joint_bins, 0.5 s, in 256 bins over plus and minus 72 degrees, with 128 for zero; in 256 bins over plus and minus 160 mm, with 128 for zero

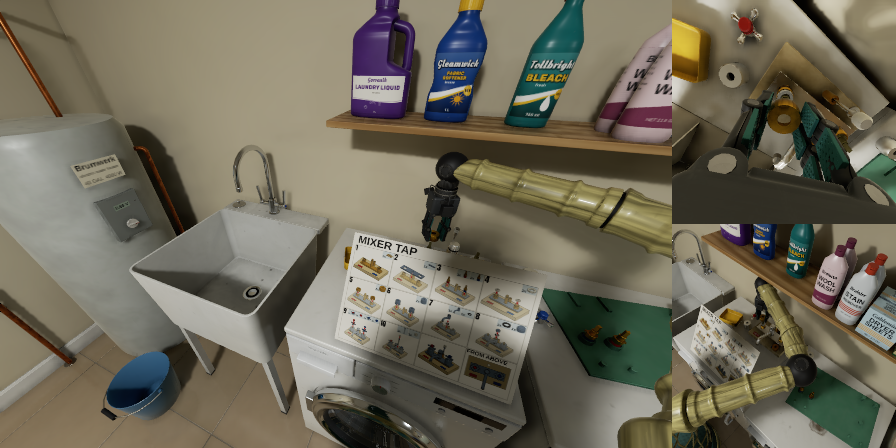R joints 108 62 75 99 -82 -90 -137, 744 -409 1006, 0 -1 -100, -11 -99 1, 38. Torso joints 610. Base. Camera 139 -11 1477, 83 -9 -56, -11 -99 0

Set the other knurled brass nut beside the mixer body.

130 129 126 131 129 129 216 67 127 128 128 128
